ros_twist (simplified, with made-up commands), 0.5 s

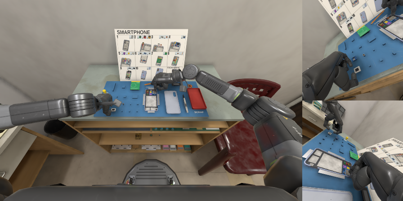R 521 -25 36, 9 33 -94, 24 91 34, 0, tips 21 44 80, 18 46 124, 6 44 75, -10 40 66, -23 39 60. L 392 211 26, 2 0 -100, -100 -8 -2, 11, tips 17 -28 107, 17 -65 108, 7 -44 74, -10 -40 66, -22 -39 59. Base. Head 0 50. Camera 89 1 495, 61 0 -79, 0 -100 0

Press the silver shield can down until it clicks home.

right_twist: {linear: {x: 0.000, y: -0.001, z: 0.000}, angular: {x: 0.00, y: 0.00, z: 0.00}}
right_gripper: {position: 0.000}
right_thumb: {thumb_x: 0.000, thumb_y: 0.000, thumb_z: 0.000}
right_index: {index_x: 0.000, index_y: 0.000, index_z: 0.000}
right_middle: {middle_x: 0.000, middle_y: 0.000, middle_z: 0.000}
right_ring: {ring_x: 0.000, ring_y: 0.000, ring_z: 0.000}
right_little: {little_x: 0.000, little_y: 0.000, little_z: 0.000}
left_twist: {linear: {x: 0.002, y: -0.003, z: 0.000}, angular: {x: 0.00, y: 0.00, z: 0.00}}
left_gripper: {position: 0.011}
left_thumb: {thumb_x: 0.000, thumb_y: 0.000, thumb_z: 0.000}
left_index: {index_x: 0.000, index_y: 0.000, index_z: 0.000}
left_middle: {middle_x: 0.000, middle_y: 0.000, middle_z: 0.000}
left_ring: {ring_x: 0.000, ring_y: 0.000, ring_z: 0.000}
left_little: {little_x: 0.000, little_y: 0.000, little_z: 0.000}
cmd_vel: {linear: {x: 0.000, y: 0.000}, angular: {z: 0.000}}
head: {pan: 0.00, tilt: 0.00}
